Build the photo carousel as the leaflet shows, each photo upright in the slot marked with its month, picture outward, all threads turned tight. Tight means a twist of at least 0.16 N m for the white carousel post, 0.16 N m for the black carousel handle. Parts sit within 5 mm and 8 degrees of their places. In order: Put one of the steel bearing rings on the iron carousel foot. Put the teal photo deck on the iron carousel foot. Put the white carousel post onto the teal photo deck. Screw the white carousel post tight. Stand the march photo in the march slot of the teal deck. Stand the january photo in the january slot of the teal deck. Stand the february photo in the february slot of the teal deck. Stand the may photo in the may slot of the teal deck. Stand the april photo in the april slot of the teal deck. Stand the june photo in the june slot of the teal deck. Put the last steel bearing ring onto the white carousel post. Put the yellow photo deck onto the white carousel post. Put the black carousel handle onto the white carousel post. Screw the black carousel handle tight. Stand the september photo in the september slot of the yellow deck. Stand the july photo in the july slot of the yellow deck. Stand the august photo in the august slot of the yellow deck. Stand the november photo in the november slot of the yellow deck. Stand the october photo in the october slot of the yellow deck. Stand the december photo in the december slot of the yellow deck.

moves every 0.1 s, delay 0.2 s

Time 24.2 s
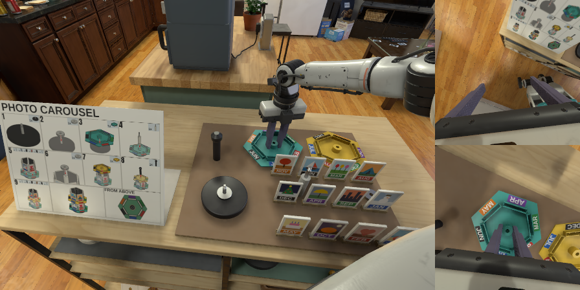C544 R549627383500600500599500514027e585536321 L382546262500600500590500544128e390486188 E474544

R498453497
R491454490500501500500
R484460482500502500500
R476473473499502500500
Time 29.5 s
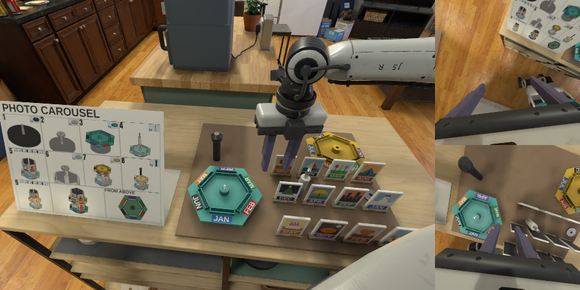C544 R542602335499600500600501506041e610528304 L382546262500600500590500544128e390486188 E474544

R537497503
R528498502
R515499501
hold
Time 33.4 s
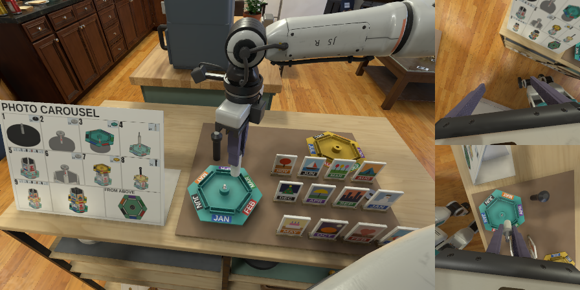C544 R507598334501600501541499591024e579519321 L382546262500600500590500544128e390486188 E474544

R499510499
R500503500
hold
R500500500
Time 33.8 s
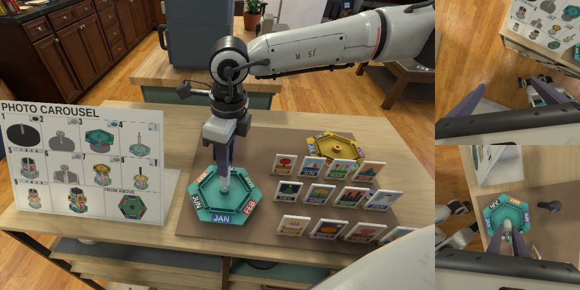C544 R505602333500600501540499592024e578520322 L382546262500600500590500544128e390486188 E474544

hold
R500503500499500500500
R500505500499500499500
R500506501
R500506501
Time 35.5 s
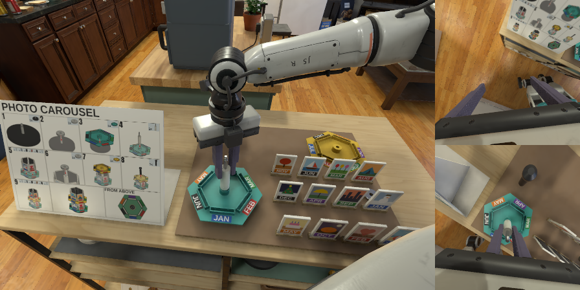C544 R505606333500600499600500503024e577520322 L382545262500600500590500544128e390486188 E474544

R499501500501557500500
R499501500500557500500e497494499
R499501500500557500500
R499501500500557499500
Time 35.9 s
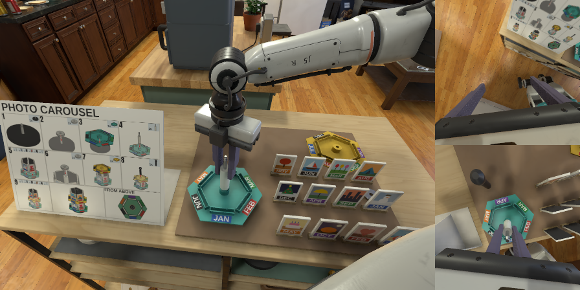C544 R505606333500600500574500433024e576518322 L382545262500600500590500544128e390486188 E474544

R499501500500557499500
R499501500500556500500e496493499
R499501501500556500500
R499501501500557499500
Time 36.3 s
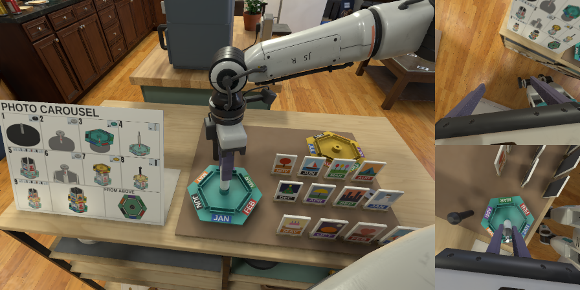C544 R505606333500600500497500400024e575516322 L382545262500600500590500544128e390486188 E474544

R499501501500557499500
R499501501500557499500e496492499
R499501501501557500500
R499501501501557499500
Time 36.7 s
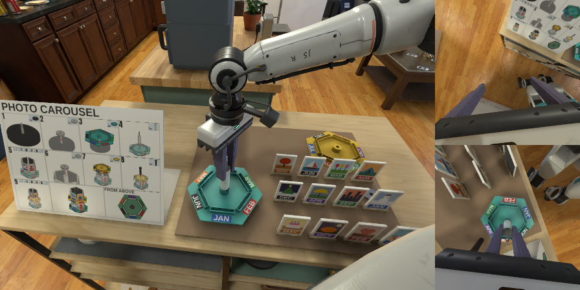C544 R505606333500600499421500439024e574514321 L382545262500600500590500544128e390486188 E474544

R499501501500557499500
R499501501500557500500e500500500
R499500501501557500500
R500500501500557499500
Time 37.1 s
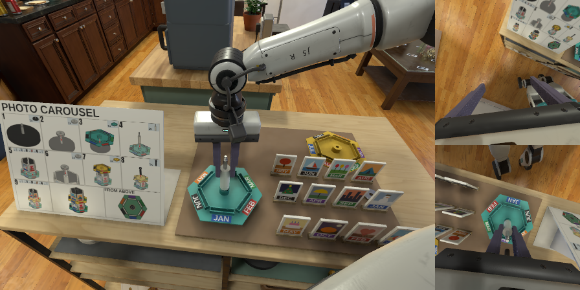C544 R505606333500600500405500532024e574512321 L382546262500600500590500544128e390486188 E474544

R500500501500557499500
R500500501501557499500
R500500501500553499500
R500500501500532499500
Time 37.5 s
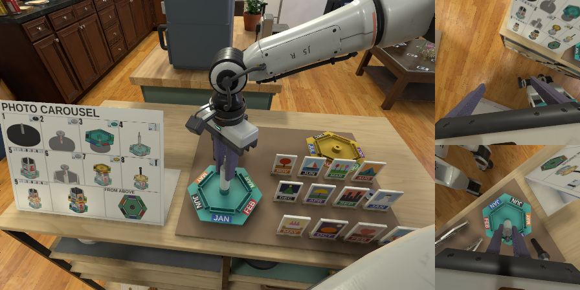C544 R505606333500600500454500589024e573510320 L382545262500600500590500544128e390486188 E474544

R500500501500511499500
hold
hold
R500500501500499499510
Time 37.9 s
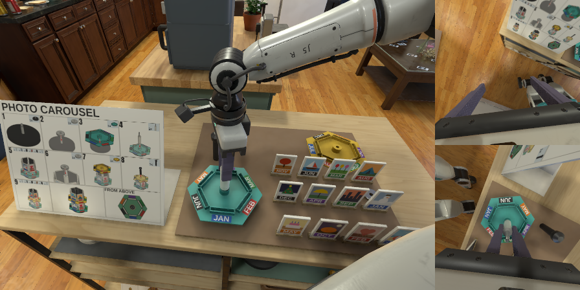C544 R505607333500600500482500598024e573510320 L382545262500600500590500544128e390486188 E474544

R500500501500499499509
hold
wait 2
R500500499
R500500499500496500500
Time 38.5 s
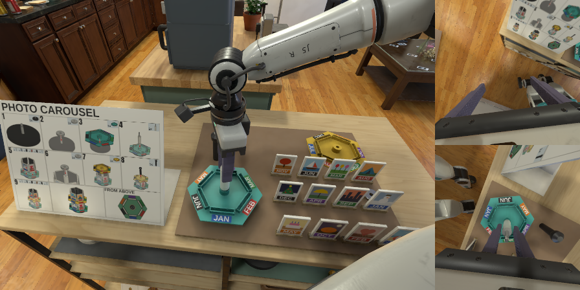C544 R505606333500600500481500598033e572509320 L382545262500600500590500544128e390486188 E474544

R500500500500475500500
R500500500500453500500
R500501500500444500500e504505501
R500501500500442500500
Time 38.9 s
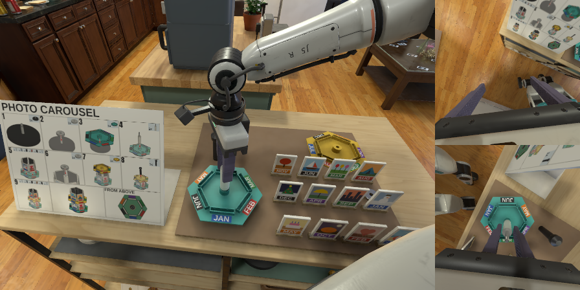C544 R505606333501600500456500590033e573511321 L382545262500600500590500544128e390486188 E474544

R500500500500441500500
R500500500499441500500
R500500500499442500500e502505501
R500500500500442500500
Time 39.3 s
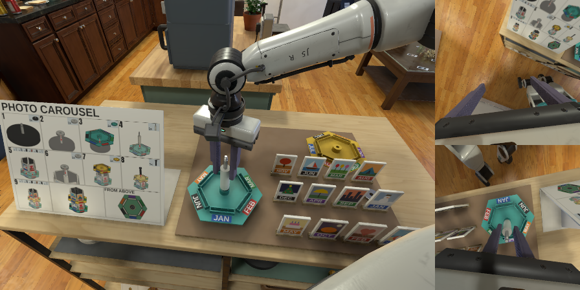C544 R505607333501600500402501522033e574514321 L382545262500600500590500544128e390486188 E474544

R500500500500442501500
R500500500499442501500e502505501
R500500500500441500500
R500500500500441500500
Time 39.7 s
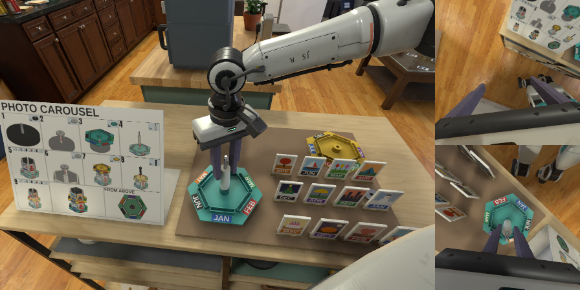C544 R505606333500600499429500429033e575516322 L382545262500600500590500544128e390486188 E474544

R500500500500442500500e501505501
R500500500500442500500
R501500500499442500500
R500500500499442500500e502502500
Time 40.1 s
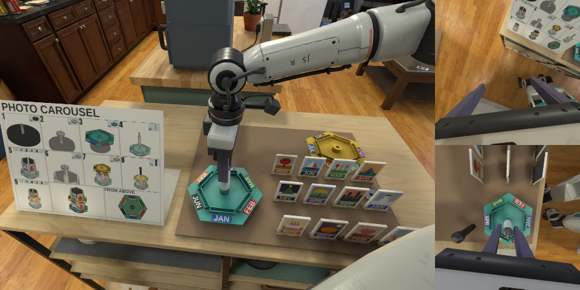C544 R505607333501600500500500400033e576519322 L382546262500600500590500544128e390486188 E474544

R500501500500442500500
R500500500500441500500
R500500500499441500500
R500500500499442500500e501501500
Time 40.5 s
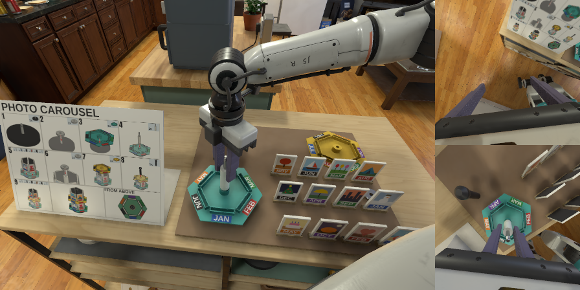C544 R505607333501600500578500438033e577521322 L382546262500600500590500544128e390486188 E474544

R500500500500442500500
R499500500500446500482
R500500500500467500500
R501500500500489500500
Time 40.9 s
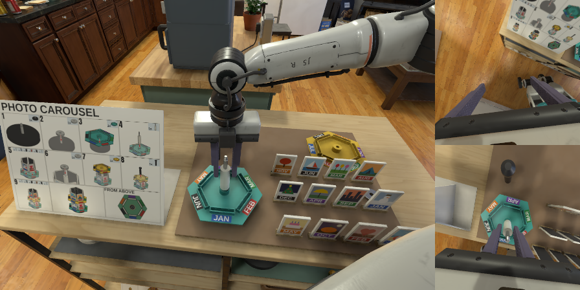C544 R505606333500600500598500522033e577522323 L382545262500600500590500544128e390486188 E474544

R500500500
hold
hold
R500500500500504500500
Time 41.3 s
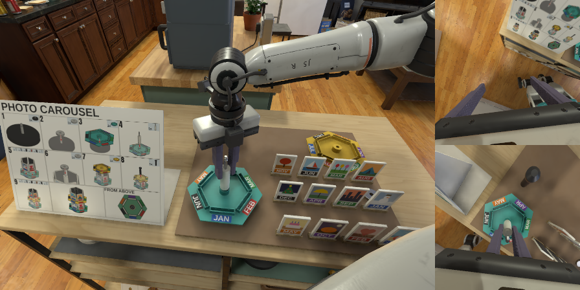C544 R505606333500600500591500540024e577522323 L382545262500600500590500544128e390486188 E474544

R500500500500525500500
R500500500500547500500e497496500
R500500500500556500500
R499500500500558500500
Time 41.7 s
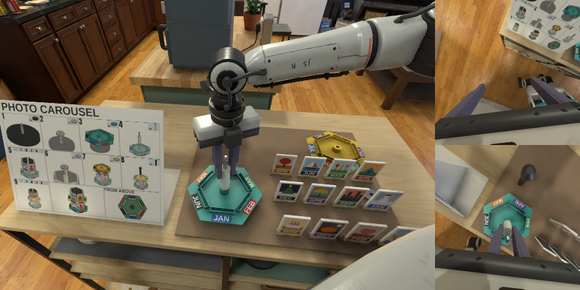C544 R505606333500600500599500515024e577522323 L382545262500600500590500544128e390486188 E474544

R499500500500559500500e498494499
R499500500500559500500
R499500500500558500500
R499500500500558499500
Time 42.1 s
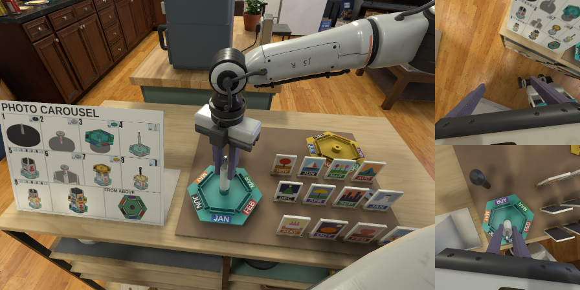C544 R505607333500600500573500432024e577520322 L382545262500600500590500544128e390486188 E474544

R499500500500559499500e496494500
R499500500500559499500
R499500501500558499500
R499500501501558500500e497493499
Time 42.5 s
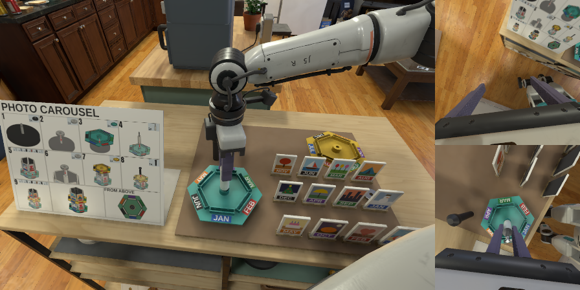C544 R505607333500600499492500400024e576518322 L382545262500600500590500544128e390486188 E474544

R499500501501559500500
R499500501501559499500
R499500501501558499500e496493499
R499500501501558500500
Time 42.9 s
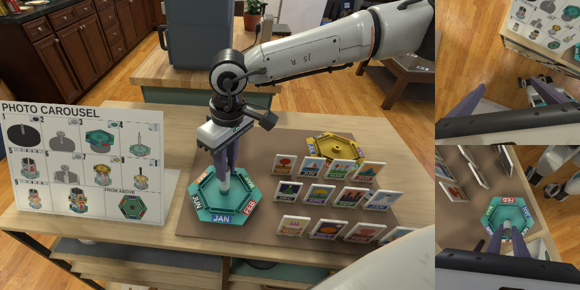C544 R505607333500600499411500454024e575516322 L382546262500600500590500544128e390486188 E474544

R499500501501559499500
R499500501500559499500e495492499
R500500501501558499500
R500500501501558499500
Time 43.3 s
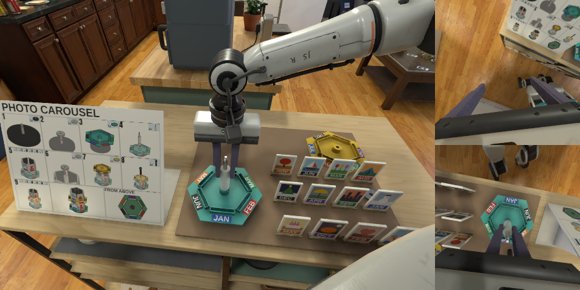C544 R505607333500600499409500541024e574513321 L382546262500600500590500544128e390486188 E474544

R500500501500559499500
R500500501500555499500e495491498
R500500501500534499500
hold
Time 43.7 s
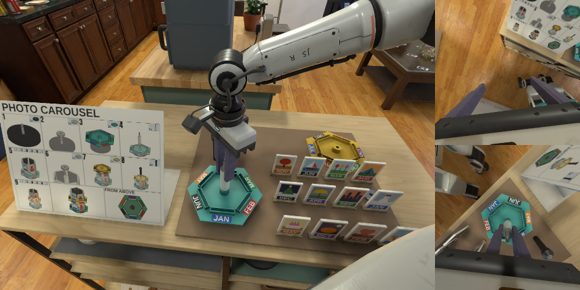C544 R505607333500600500463500593024e573510320 L382546262500600500590500544128e390486188 E474544

hold
hold
R500500501500500499510
R500500501500500499509
hold
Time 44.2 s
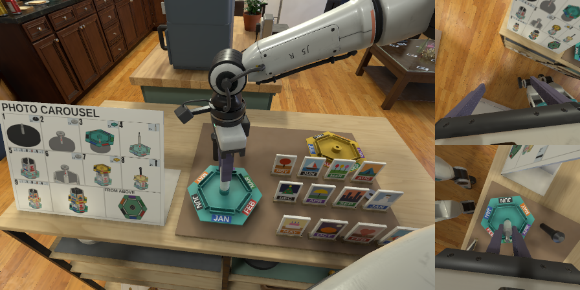C544 R505607333500600500483500598024e572510320 L382546262500600500590500544128e390486188 E474544

hold
R500500499500486500500
R501500499500462500500
R501500499500447500500
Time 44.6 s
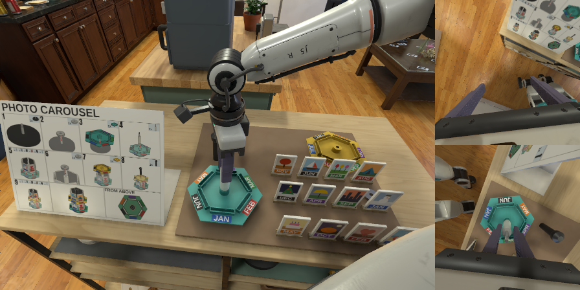C544 R505607333500600500466500594033e572510320 L382546262500600500590500544128e390486188 E474544

R500500500500442500500
R500500500500441500500e502505501
R500500500499442500500
R500500501499442500500
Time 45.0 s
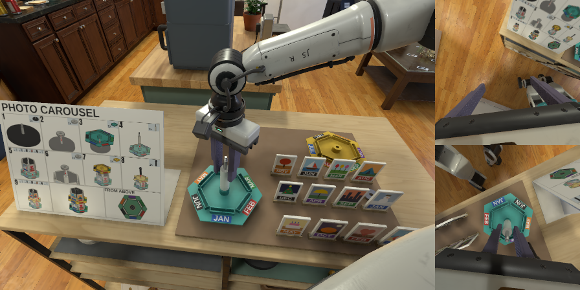C544 R505607333501600500406501533033e574513321 L382546262500600500590500544128e390486188 E474544

R500500501500441500500e502505501
R500500500500441501500
R500500499500442501500
R500501500500442500500e501504501
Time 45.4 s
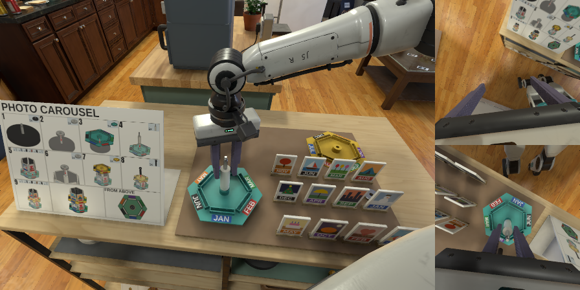C544 R505607333500600500415500447033e575516322 L382546262500600500590500544128e390486188 E474544

R500500500500441500500
R500500500499441500500
R500500500499442500500
R500500500500442500500e502502500
